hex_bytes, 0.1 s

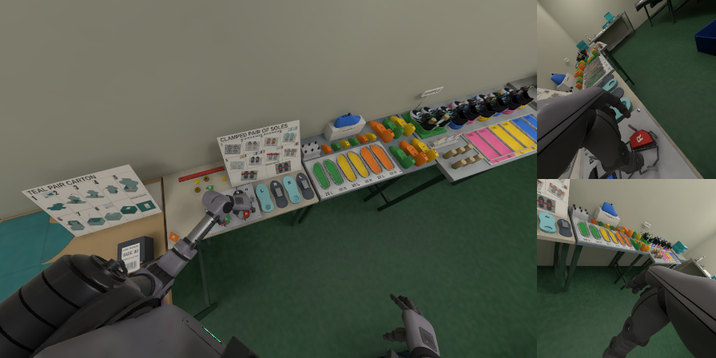R 388 698 -143, 0 100 0, 53 0 85, 96, tips 15 -12 123, 26 105 124, 5 106 125, -16 106 122, -40 102 103. L -116 880 250, 0 100 1, -97 0 -23, 42, tips 15 -7 124, 24 -83 126, 5 -43 74, -11 -40 66, -27 -38 59. Base. Head 32 64. Camera 949, 0 90 44, 100 0 0

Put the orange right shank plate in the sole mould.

80080080080080080000080080080080080080080080080080080080080080080080A8A97E07FF7FB846967800800800800800800800800800800800800800800800800800800800800
